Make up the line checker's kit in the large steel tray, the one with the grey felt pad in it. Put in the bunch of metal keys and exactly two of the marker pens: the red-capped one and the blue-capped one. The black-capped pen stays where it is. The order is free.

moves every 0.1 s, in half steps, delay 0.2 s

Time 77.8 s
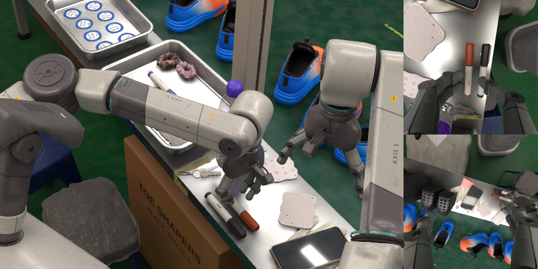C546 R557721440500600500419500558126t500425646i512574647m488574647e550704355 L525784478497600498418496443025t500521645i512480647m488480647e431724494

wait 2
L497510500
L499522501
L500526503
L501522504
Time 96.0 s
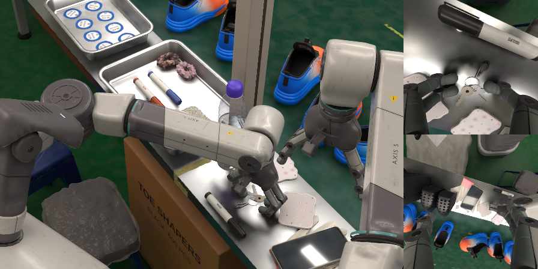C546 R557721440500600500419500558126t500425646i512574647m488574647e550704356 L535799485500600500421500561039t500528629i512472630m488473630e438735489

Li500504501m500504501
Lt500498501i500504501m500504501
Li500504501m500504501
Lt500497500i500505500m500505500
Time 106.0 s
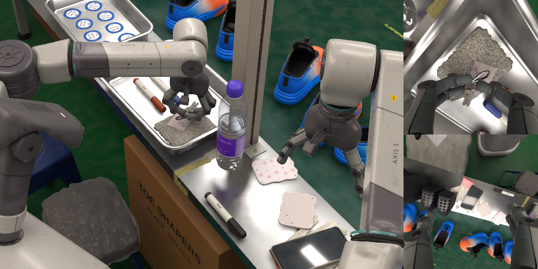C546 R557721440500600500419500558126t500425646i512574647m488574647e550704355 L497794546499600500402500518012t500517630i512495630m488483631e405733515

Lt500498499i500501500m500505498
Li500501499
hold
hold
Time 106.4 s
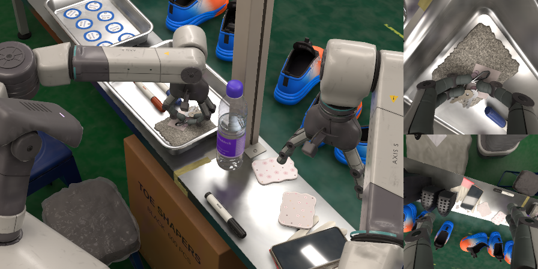C546 R557721440500600500419500558126t500425646i512574647m488574647e550704355 L497796545500600500402500518012t500517630i512494631m488483631e405733515

Lm500504498
Lt500499499m500501499
Lt500501500i500499500m500499500
Li500498500
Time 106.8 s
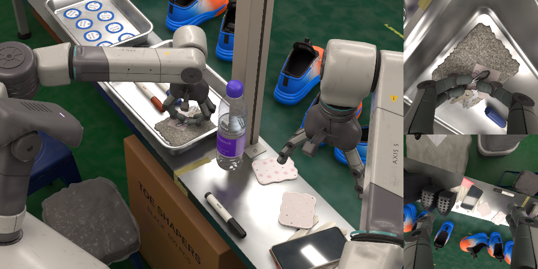C546 R557721440500600500419500558126t500425646i512574647m488574647e550704355 L497796545500600500402500518012t500518630i512495630m488483631e405733515

Lt500502500i500497500m500498500
Lt500503500i500497500m500497500
Lt500505500i500493501m500494500
Lt500509500i500484501m500490500
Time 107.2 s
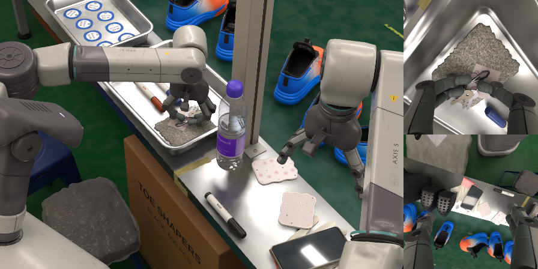C546 R557721440500600500419500558126t500425646i512574647m488574647e550704355 L497796546500600500402500518016t500519630i512493630m488481631e405733515

Li500484501
Lt500504500i500487500m500496499
Lm500500499
hold
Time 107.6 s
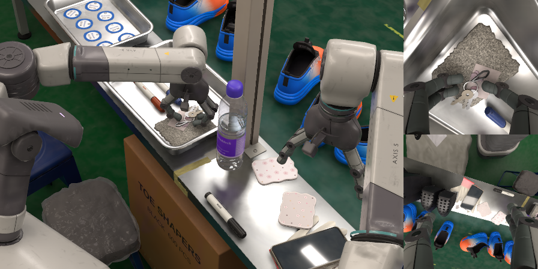C546 R557721440500600500419500558126t500425646i512574647m488574647e550704355 L497796546500600500402500518036t500528630i512476631m488473631e405733515

Lm500501500
hold
Lt500500499
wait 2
L496474499t500505500i500495500m500495500
L496450499t500509505i500490506m500490506
L497428500t500512511i500486513m500487513
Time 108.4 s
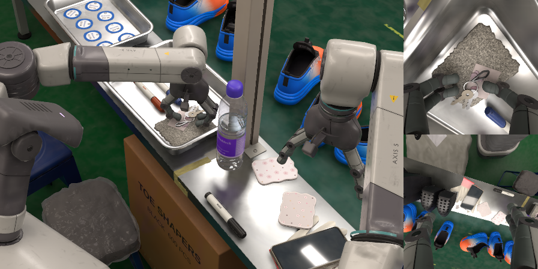C546 R557721440500600500419500558126t500425646i512574647m488574647e550704355 L497795545499600500402500518038t500528629i512473631m488473630e405733515

L499418499t500512514i500491512m500492512
L499408499i500497507e519464485
L497412497i500497504m500496504e520464483
L496418499t500503501i500497502e520470483
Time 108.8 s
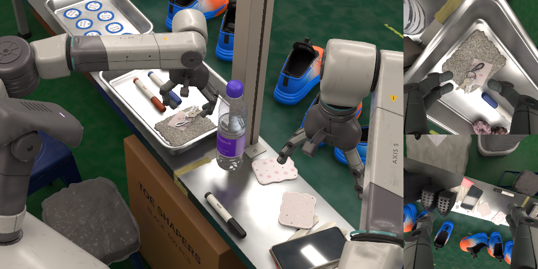C546 R557721440500600500419500558126t500425646i512574647m488574647e550704355 L498781545500600500402500518064t500541641i512460643m488461642e406726514

L496432499t500501500e520478483
L496460499t500499499
hold
Lt500499500
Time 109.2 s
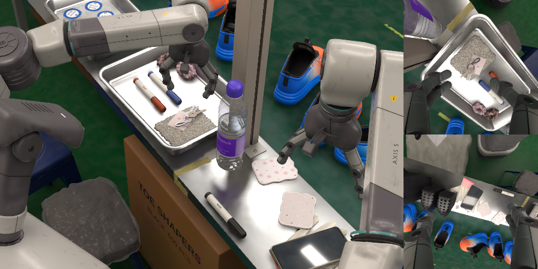C546 R557721440500600500419500558126t500425646i512574647m488574647e550704355 L497765545500600500402500518070t500545644i512458645m488457645e407720511

Lt500501500
hold
L496496499
hold
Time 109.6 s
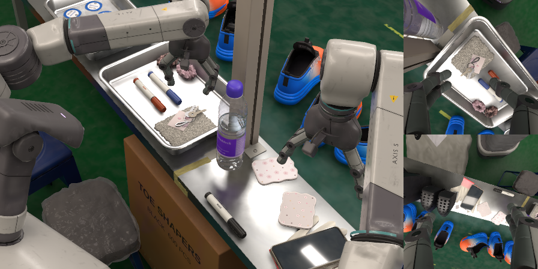C546 R557721440500600500419500558126t500425646i512574647m488574647e550705355 L497765545500600500402500518070t500544644i512458645m488457645e407720511

L494496500
hold
hold
hold
hold
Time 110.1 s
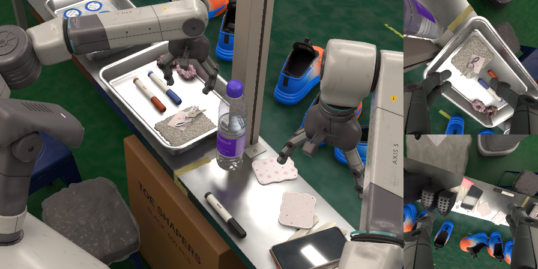C546 R557721440500600500419500558126t500425646i512574647m488574647e550705355 L497765546500600500402500518070t500544644i512458645m488457645e407720512

hold
hold
hold
hold
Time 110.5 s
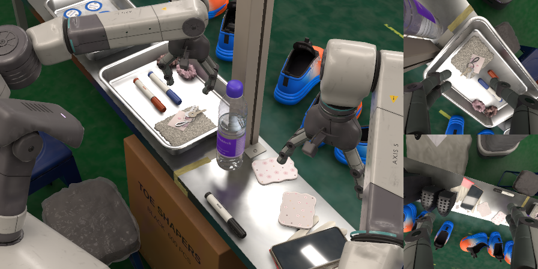C546 R557721440500600500419500558126t500425646i512574647m488574647e550705355 L497765546500600500402500518070t500544644i512458645m488457645e407720511

hold
hold
hold
hold
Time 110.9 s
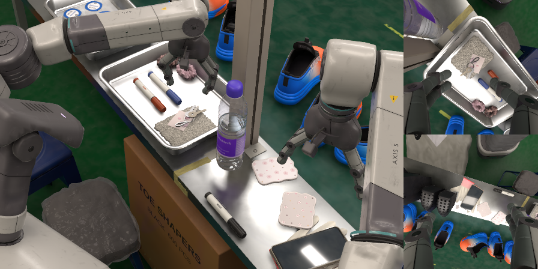C546 R557721440500600500419500558126t500425646i512574647m488574647e550705355 L497765546500600500402500518070t500544644i512458645m488457645e407720511

done
